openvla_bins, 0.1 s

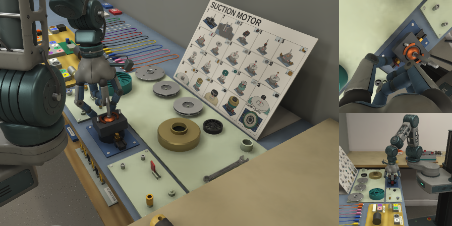R -191 -7 860, 6 90 43, -84 28 -47, 30, tips 0 -24 158, -15 0 128, 0 24 157, 23 0 97. Base. Camera 1349, 1 -81 -58

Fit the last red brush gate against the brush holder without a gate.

127 120 126 128 128 128 47 128 128 128 128 128 128 128 128 128 128 128 128 128 128 128
